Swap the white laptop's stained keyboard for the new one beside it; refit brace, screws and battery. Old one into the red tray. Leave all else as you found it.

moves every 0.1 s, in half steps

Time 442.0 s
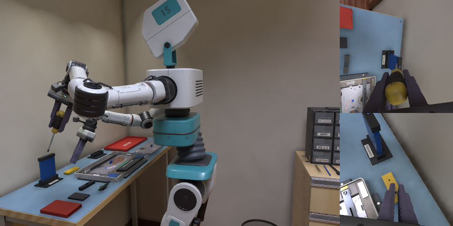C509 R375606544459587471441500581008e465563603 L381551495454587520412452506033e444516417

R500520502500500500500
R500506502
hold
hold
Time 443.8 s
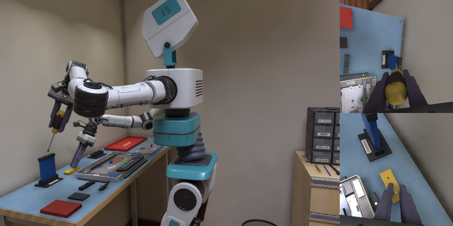C509 R375610545459587471441500581016e465564603 L381551495454587520412452506033e444516417

R506466496
R515456485e491488511
R530458468e491490511
R549474449
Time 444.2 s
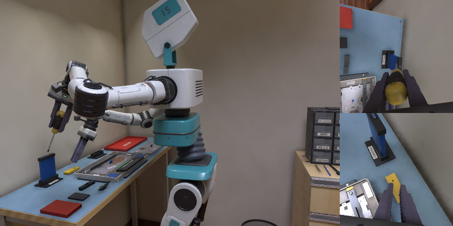C509 R378602541459586471441500581016e464562604 L381551495454587520412452506033e443516417

R560482438
R564484432e501500490
R558494436e497496490
R551508447e498498492
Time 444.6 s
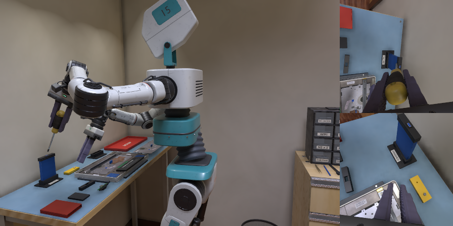C509 R390599529459586471441499581016e464563602 L381551495454587520412452506033e444516417

R536518462e498498498
R517524483
R506520496
R500510500
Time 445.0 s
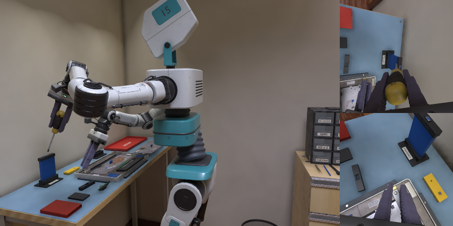C509 R397603522459587471441500581016e465563602 L381551495454587520412452506033e444516417

hold
hold
hold
R498512500
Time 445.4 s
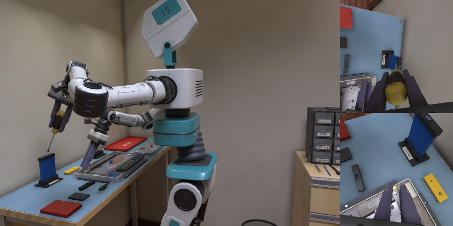C509 R396604522459587471441500581016e465563602 L381551495454587520412452506033e444516417

R498524500
R498526502
R498518502
R500510500
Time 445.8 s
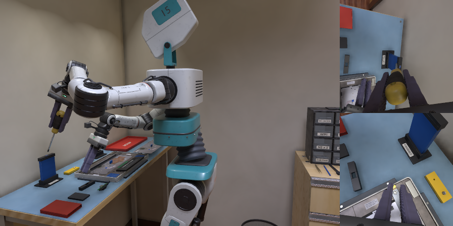C509 R396609522460587471441500581016e466565602 L381551495454587520412452506033e444516417

hold
hold
R500500500500500500484
hold
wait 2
